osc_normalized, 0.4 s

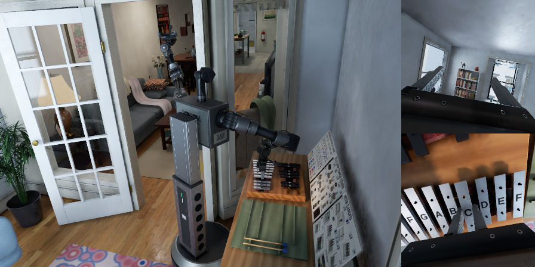R 347 -304 89, 0 0 -100, -81 -59 0, 21. L 177 493 1080, -63 -71 33, -75 66 -3, 110. Base. Camera -1086 -1409 1241, 57 71 -40, 76 -64 -6

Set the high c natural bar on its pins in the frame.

[0.001, -0.002, -0.005, 0.000, 0.000, 0.000, 0.78, -0.002, -0.003, 0.001, 0.000, 0.000, 0.000, -1.00, 0.000, 0.000, 0.000]
